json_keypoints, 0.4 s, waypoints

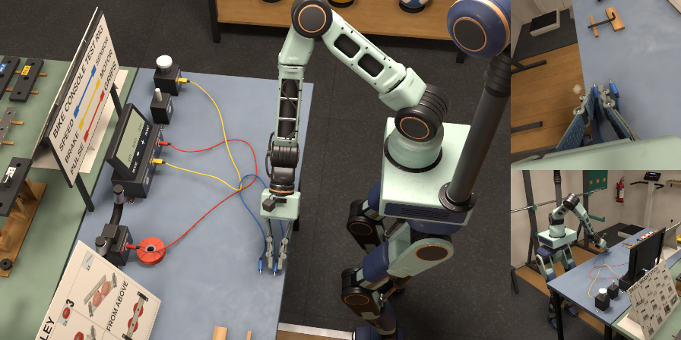R 348 293 24, -1 68 -73, 100 1 -1, 10. Base. Camera 207 1069 1523, 13 -57 -81, -99 -17 -4
{"arm": {"points": [349.4, 210.9, 112.0, 332.6, 292.6, 24.3, 363.1, 292.8, 24.0]}, "base": [0.0, 0.0, 0.000]}

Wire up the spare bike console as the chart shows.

{"arm": {"points": [374.0, 157.1, 161.0, 379.1, 238.9, 72.8, 399.1, 234.9, 72.6]}, "base": [0.2, 0.0, 0.000]}
